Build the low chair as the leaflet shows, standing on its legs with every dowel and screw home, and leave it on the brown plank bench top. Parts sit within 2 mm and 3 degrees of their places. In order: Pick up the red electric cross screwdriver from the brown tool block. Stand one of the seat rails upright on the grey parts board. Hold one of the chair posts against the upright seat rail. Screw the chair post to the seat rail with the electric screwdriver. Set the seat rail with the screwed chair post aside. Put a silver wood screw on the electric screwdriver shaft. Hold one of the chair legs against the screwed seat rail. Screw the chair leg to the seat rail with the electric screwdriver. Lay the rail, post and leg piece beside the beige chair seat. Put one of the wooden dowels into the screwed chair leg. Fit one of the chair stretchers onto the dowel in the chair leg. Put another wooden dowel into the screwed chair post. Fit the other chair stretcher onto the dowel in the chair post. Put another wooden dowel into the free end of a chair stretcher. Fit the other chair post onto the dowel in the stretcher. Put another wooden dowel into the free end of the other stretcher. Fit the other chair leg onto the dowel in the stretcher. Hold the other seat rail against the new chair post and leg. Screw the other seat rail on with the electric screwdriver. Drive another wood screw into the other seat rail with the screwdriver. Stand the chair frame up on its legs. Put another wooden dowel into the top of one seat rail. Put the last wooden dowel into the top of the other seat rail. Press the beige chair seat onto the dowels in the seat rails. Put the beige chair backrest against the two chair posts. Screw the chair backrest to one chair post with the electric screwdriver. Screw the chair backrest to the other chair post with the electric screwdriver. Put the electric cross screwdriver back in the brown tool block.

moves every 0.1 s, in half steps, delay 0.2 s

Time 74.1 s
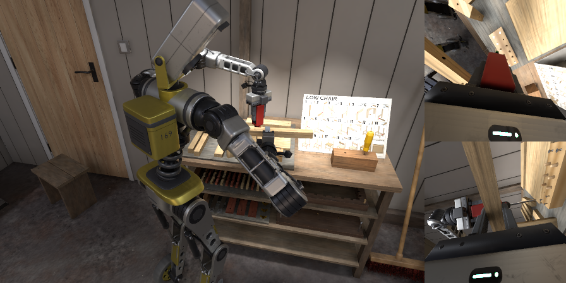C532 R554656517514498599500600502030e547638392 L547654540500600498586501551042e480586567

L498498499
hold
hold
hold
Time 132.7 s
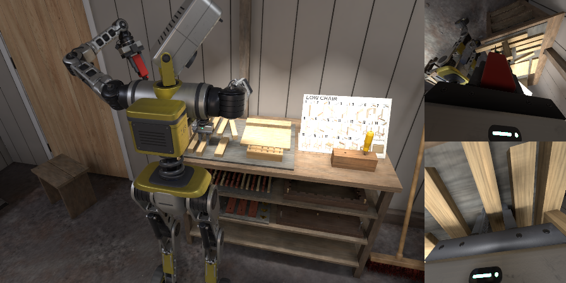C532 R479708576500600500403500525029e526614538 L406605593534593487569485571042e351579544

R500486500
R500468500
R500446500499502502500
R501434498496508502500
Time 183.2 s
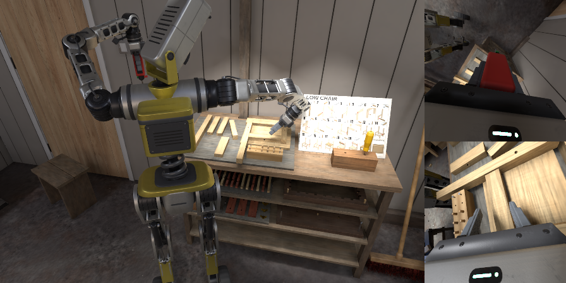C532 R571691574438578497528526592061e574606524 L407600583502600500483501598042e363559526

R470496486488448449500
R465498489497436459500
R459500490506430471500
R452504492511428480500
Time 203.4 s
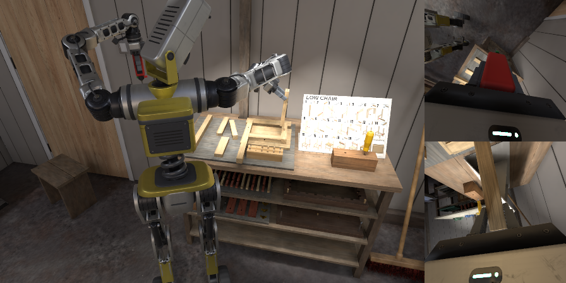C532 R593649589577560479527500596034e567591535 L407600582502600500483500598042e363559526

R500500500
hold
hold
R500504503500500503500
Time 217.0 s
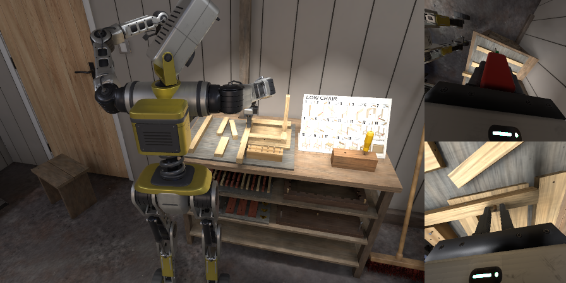C532 R544696602500600500525500597020e552613536 L440600591502600499510501599042e382559549

R500496500
R500484500
R500468500
R497450500501502498500
R493442499503508500500
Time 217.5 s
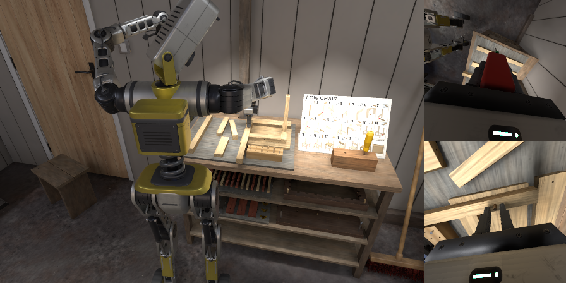C532 R545694602500600500525500597020e553611536 L440600591502600499510501599042e382559549

R480448499508524496500
R464464499513540493500
R448484501519556495500
R436502502525566497500e497482503
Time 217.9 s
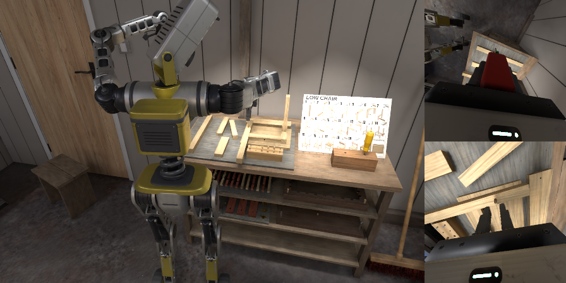C532 R540682602504600506541493591020e558603534 L440600591502600499510501599042e382559549

R432514504527568501500e487490510
R435518507527564504519e481498513
R448520504523552506500
R459516506521542506511
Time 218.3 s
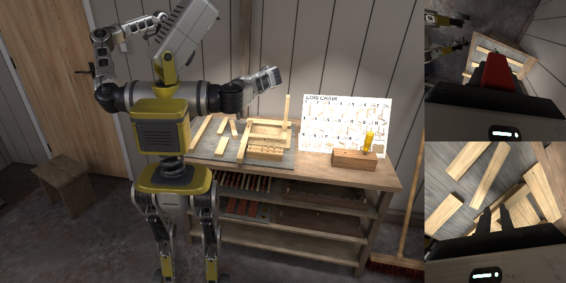C532 R528683603510597520575480562023e555601535 L440600591502600499510501599042e382558549

R464514507519538508500
R459516506522540510500
R451522509529548516500
R444528511535554521500
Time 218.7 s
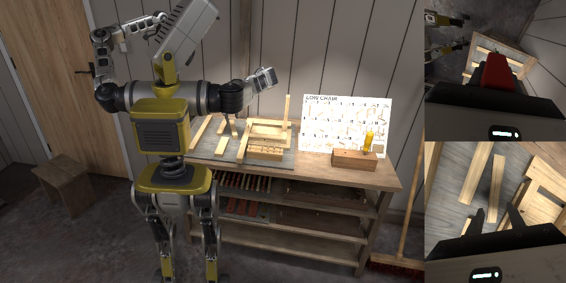C532 R518687604513594532592476531049e552604537 L440600591502600499510501599042e382559549

R444532511538554523500
R453530511537548525500
R467522509526534521500
R482516506516520515500
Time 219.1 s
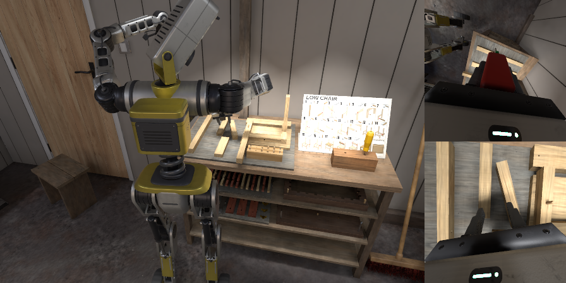C532 R505694607515584552598492484049e547614539 L440600591502600499510501599042e382559549

R492510504509510508500
hold
R501500498
hold
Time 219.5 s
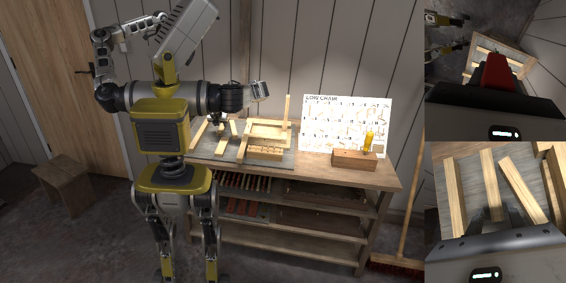C532 R503697608515581557597500474049e545618538 L440600591502600499510501599042e382559549

hold
hold
R500510500
R500520503
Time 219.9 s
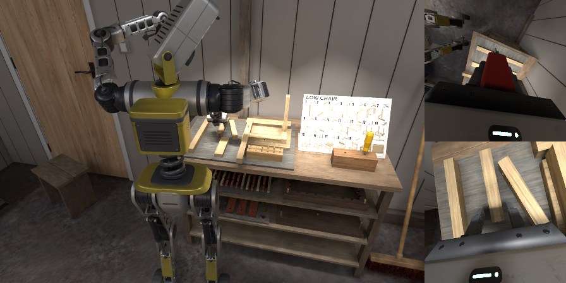C532 R503696608515581557597500474049e546618538 L440600591502600499510501599042e382559549

R500528503
R502530504
R502530507
R502526510
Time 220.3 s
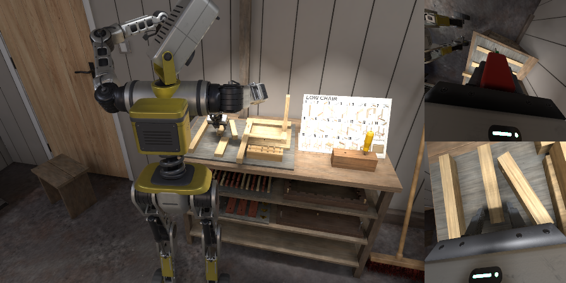C532 R503702608515581557597500474049e543621538 L440600591502600499510501599042e382559549

R503522513
R503518513e488504506
R502510507
hold
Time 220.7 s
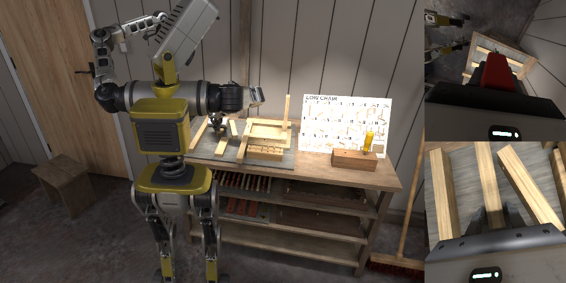C532 R504707611515581557597500474049e540624539 L440600591502600499510500599042e382559549

hold
R500500500500500500460
R500500500500500500460
R500500500500500500460
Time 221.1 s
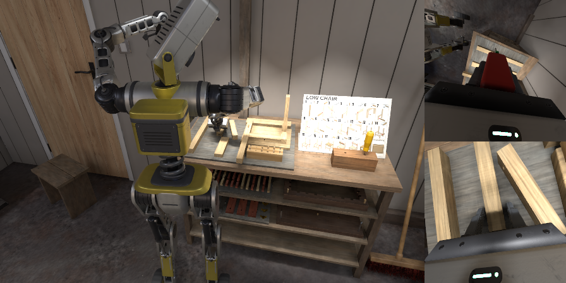C532 R504708611515581557597500474047e540624539 L440600591502600499510500599042e382559549

R500500500500500500490
R500500500500500500490
R500500500500500500490
hold
hold
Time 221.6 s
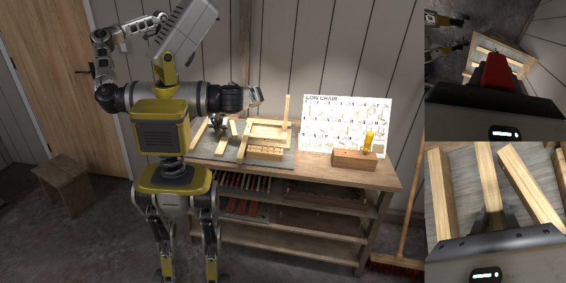C532 R504708611515581557597500474035e540624539 L440600591502600499510500599042e382559549

hold
hold
R500486500
R500468500
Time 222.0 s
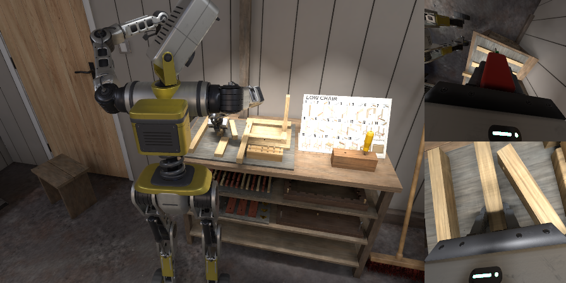C532 R504708611515581557597500474035e540624539 L440600591502600499510501599042e382559549

R500450500498498499500
R503438500497494497500
R510428498486478489500
R519424492474462479500
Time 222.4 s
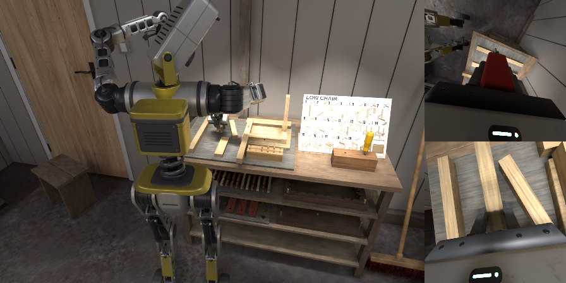C532 R504698611514581556597499476035e544618539 L440600591502600499510501599042e382559549

R529426490463452470500
R534432487457446467500
R540436486452446466500
R545440485451448465500
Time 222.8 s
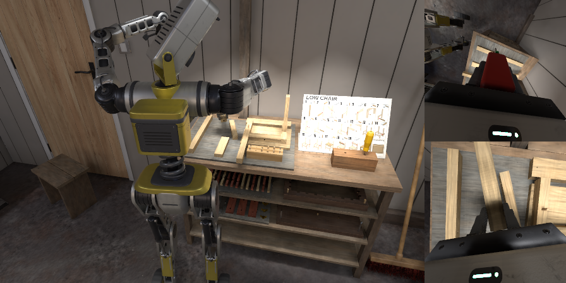C532 R510682609515591539597478514035e548603540 L440600591502600499510501599042e382559549

R551442485449450464500
R555442483449452464500
R557442484448454463500
R561442485448456460500
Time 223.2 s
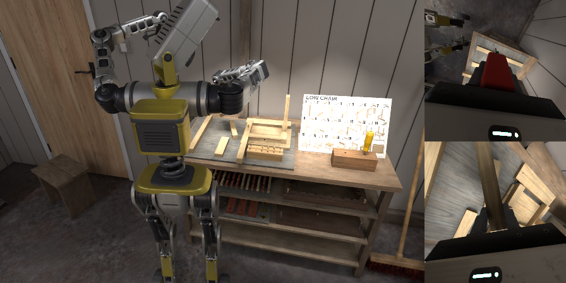C532 R521669605531595511575469558035e543594543 L440600591502600499510501599042e382559549

R563442486447458457500
R566442489447460457500
R564446491447466457500
R559454494453470459500
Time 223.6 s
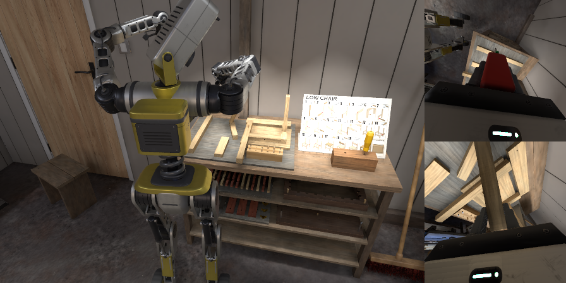C532 R534656602558581489542482589035e533591546 L440600591502600499510501599042e382559549

R542474498466478469500
R524492502480488481500
R512502502490496490500
hold
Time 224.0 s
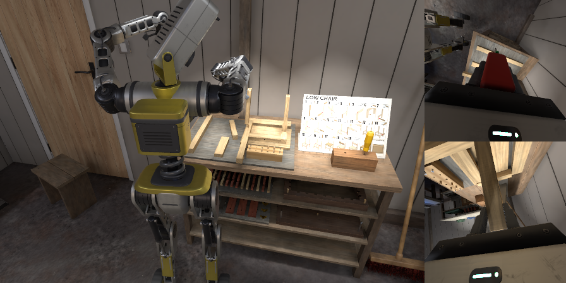C532 R544650602577561481525499597035e526593548 L440600591502600499510500599042e382559549

hold
hold
hold
R499502502502498501500
R498506506502498504500
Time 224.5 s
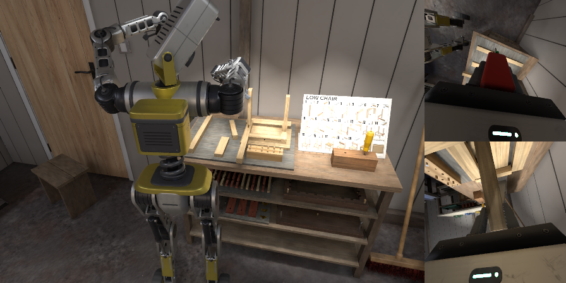C532 R545650602578559480525500597034e525594549 L440600591502600499510501599042e382559549

R499510504
R497516500
R498516499
R500514500
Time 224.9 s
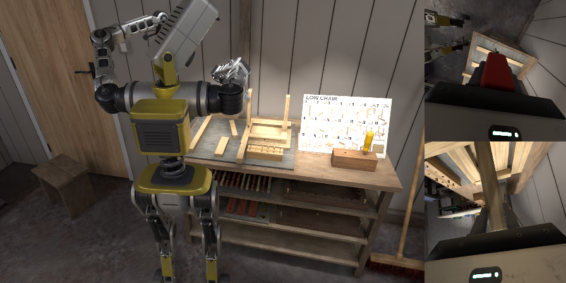C532 R544653603577561481524500597034e525596549 L440600591502600499510501599042e382559549

R502512501
R502510501
hold
hold
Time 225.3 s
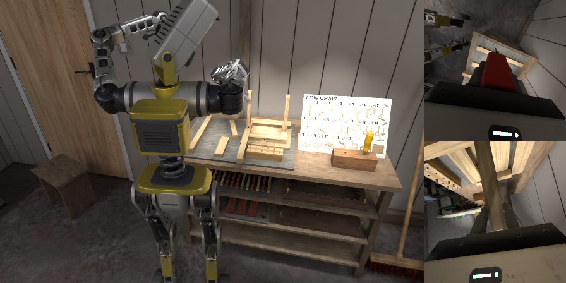C532 R544653602578560481524500597034e524597549 L440600591502600499510500599042e382559549

R502516501
R502524501
R502528501
R503532500
R504538501
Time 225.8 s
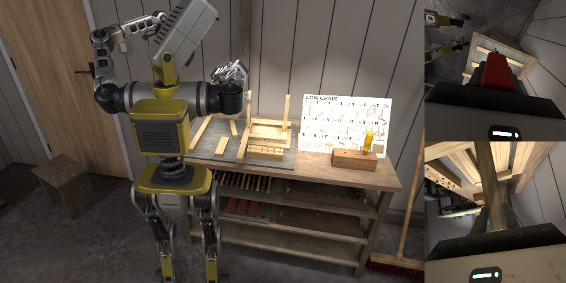C532 R544655602578559481524500597034e523598549 L439600591502600499510500599042e382559549

R504542501
R504544501
R504546501
hold
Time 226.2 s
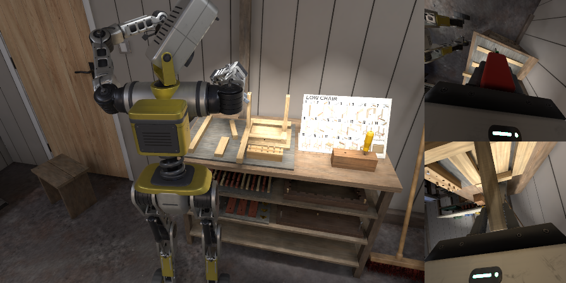C532 R544657602579559481524499597035e522600549 L439600591502600500510500599042e382559549

R504542501
hold
hold
R504522501501500506500
R503504500500500503515
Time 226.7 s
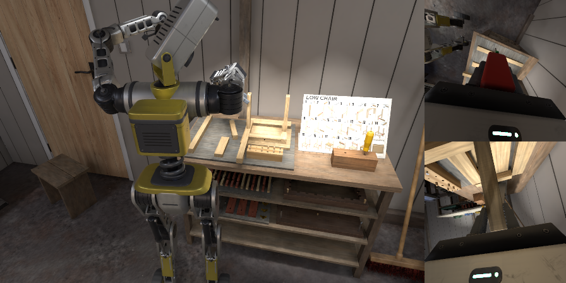C532 R544657602579557480524499597035e521601549 L439600591502600500510500599042e382559549

R503500500502500501500
hold
hold
hold
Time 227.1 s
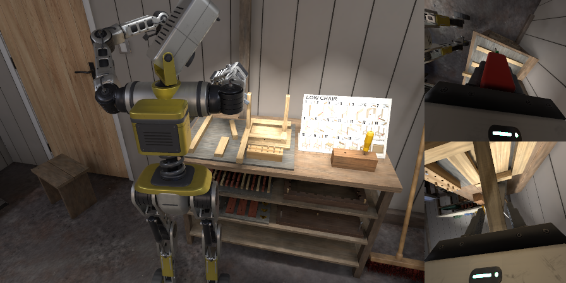C532 R544657602580557481524499597050e522600549 L440600592502600499510501599042e382559549

hold
R497498500
R490490502
R482478503
R475468505
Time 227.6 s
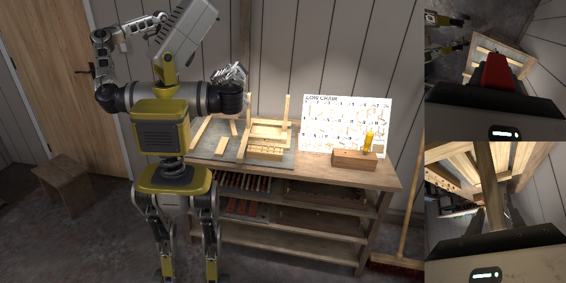C532 R543655603579558481524499597050e522599549 L440600591502600499510500599042e382559549

R471460507
R469450506
R469446506
R472460500499500502500
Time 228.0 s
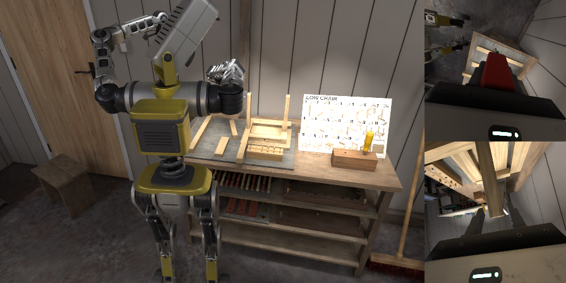C532 R537647604579558481524499597050e518595549 L440600591502600499510501599042e382559549

R476482491500500503500
R485522475502498507500
R494556457506498512500
R503576443507498516500
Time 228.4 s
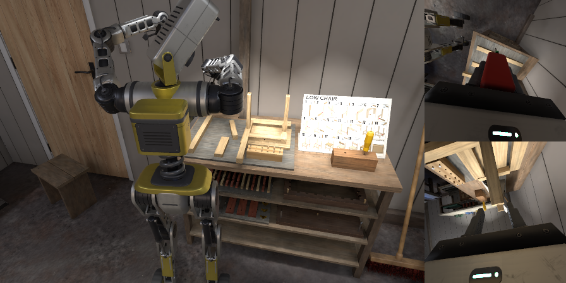C532 R532644602578560482524499597050e519591549 L440600591502600499510501599042e382559549

R509584432508500519500e578498483
R515584427507500523500
R521580424505500525500
R524570426505500525500
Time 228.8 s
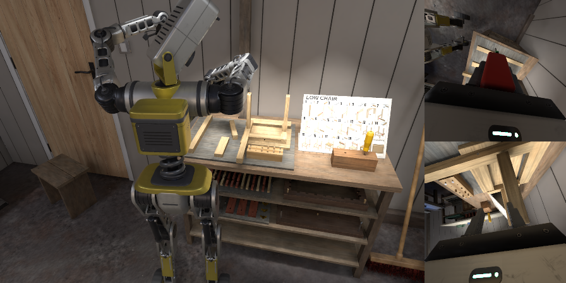C532 R533661588569572487523496597050e537590545 L440600591502600499510501599042e382559549

R523560434505500525471
R521548442507500523500
R520540447505500522500
R527540442504500527500
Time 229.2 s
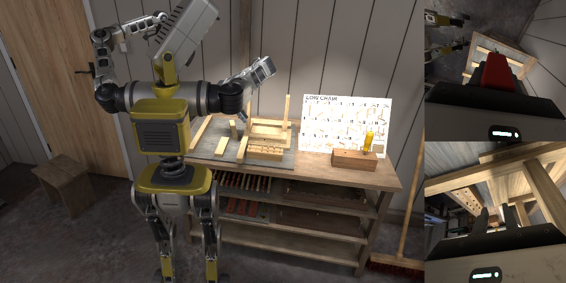C532 R538675573554584491523495597021e554592536 L440600591502600499510501599042e382559549

R534546433506502533500
R540544422507502542500e599528385
R544538417508500548500e595528358
R544530420508500548500
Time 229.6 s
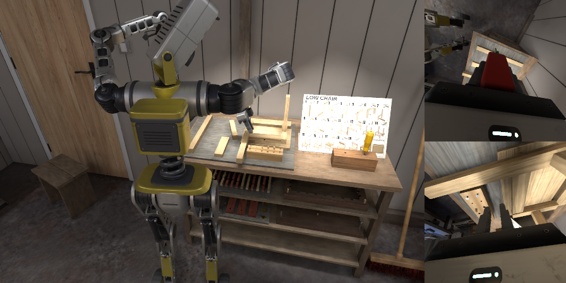C532 R545684558531595495525497597021e573596517 L440600591502600499510501599042e382559549

R538524428507500542500
R527518447504500527500
R517516467501500514500
R508510484
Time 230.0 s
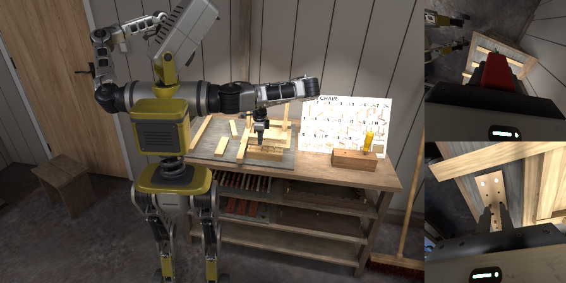C532 R553690543502600500525499597021e585599489 L440600591502600499510500599042e382559549

hold
hold
hold
hold
R502512501
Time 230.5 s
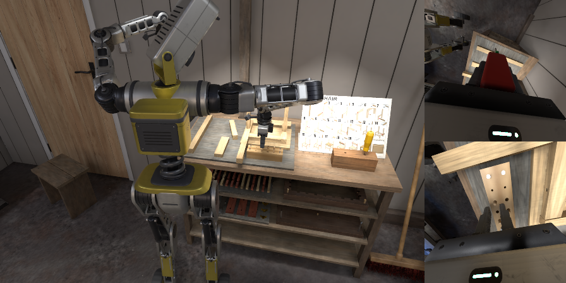C532 R554691541500600500525500597021e585599487 L440600591502600499510501599042e382559549

R502522501
R501526498
R501524498
R500520500
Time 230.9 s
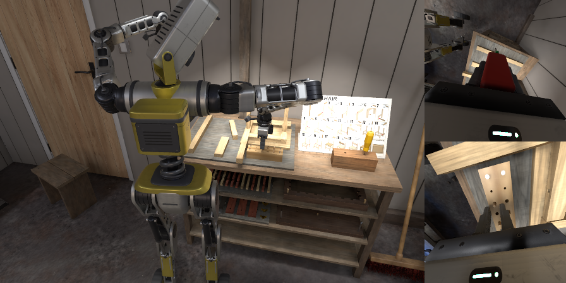C532 R555695541500600500525500597021e585600489 L440600591502600499510501599042e382559549

R498516499
R500508500
hold
hold
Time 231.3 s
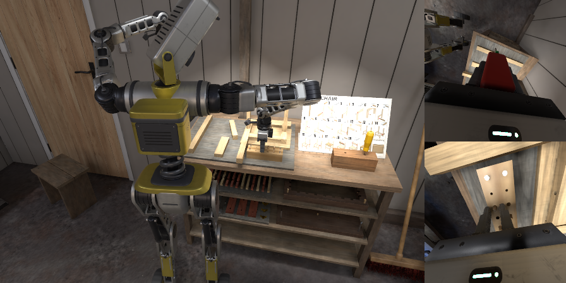C532 R555698541500600500525500597021e584601491 L440600591502600499510501599042e382559549

R500500500500500500480
hold
hold
hold
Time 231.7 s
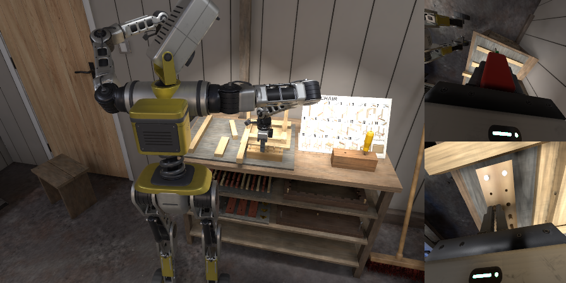C532 R555698541500600500525500597006e584601491 L440600591502600499510501599042e382559549

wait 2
R500486500
R500474500
R500464500
R500456500
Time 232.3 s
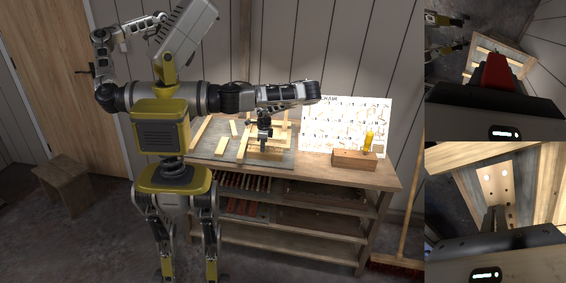C532 R555696541500600500525500597006e585601489 L440600591502600499510501599042e382559549

R500440510497502500500
R498426522494504501500
R497420544492504501500
R494420567492502501500
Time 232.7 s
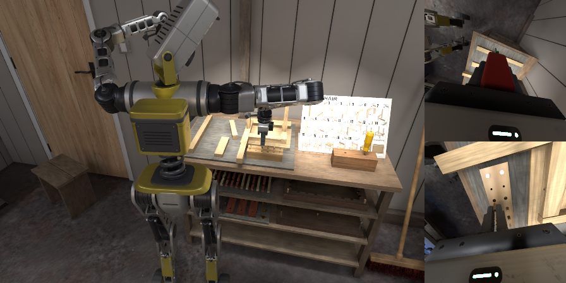C532 R555685543500600499526501597006e585598486 L440600591502600499510501599042e382559549

R491422581493502499500
R489424584493502499500
R487426585
R488428588498500499500e464466576
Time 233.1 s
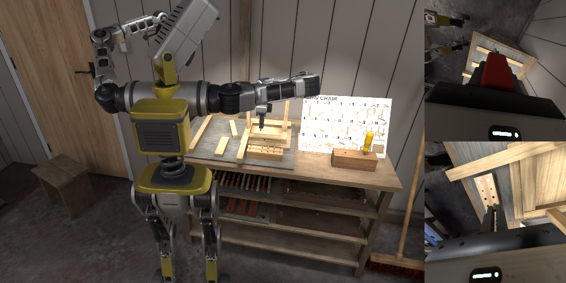C532 R553667558499600493528507596006e582594500 L440600591502600499510500599042e382559549

R486430590
R485430588501498498500
R482430589504498498500
R481434590507498498500
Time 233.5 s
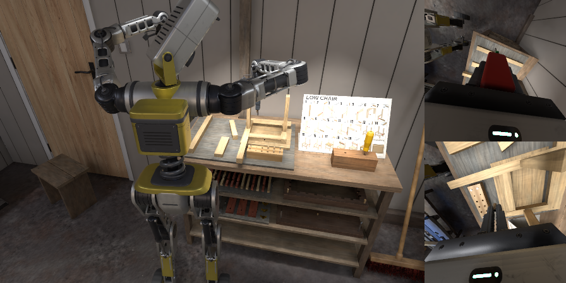C532 R550651577500600491528508596006e573587516 L440600591502600499510500599042e382559549

R479444586510496500500
R479456576512496502500
R487484551508498499500
R494508529506500499500
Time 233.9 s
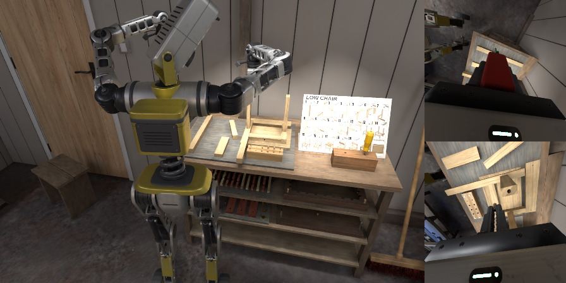C532 R546637596500600496526504597006e561583529 L440600591502600499510500599042e382559549

R498512512
R500504503503500500500
hold
hold
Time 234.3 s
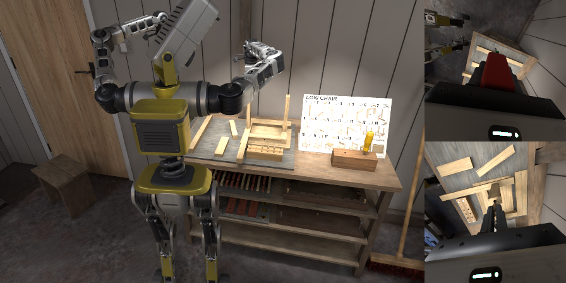C532 R544638602500600500525500597006e559584531 L440600591502600499510501599042e382559549

hold
R501508498
R501516498
R501518498
